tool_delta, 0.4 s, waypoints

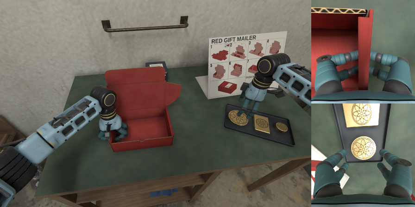R 390 511 434, 1 100 0, -40 1 -92, 72, tips 19 -44 131, 19 44 131, -19 44 131, -19 -44 131. L -175 595 327, 3 98 -20, -99 0 -14, 3, tips 19 10 108, 19 -9 108, -19 -10 108, -19 9 108. Base. Camera 595, 0 75 67, 100 0 0

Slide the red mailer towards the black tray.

R500500500500500500516t500489501i500511501m500511501r500490501 L500500500500500500497t500489490i500516484m500516484r500484485 B500500500
